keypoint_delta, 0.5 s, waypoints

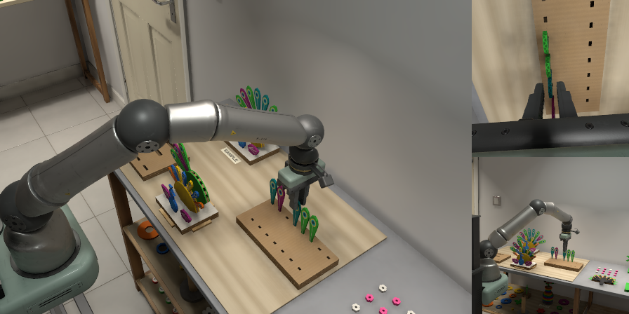R 153 850 811, 0 100 0, -82 0 -57, 18. Camera 971, 0 65 76, 100 0 0

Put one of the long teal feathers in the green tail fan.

R500512500490499493510499507
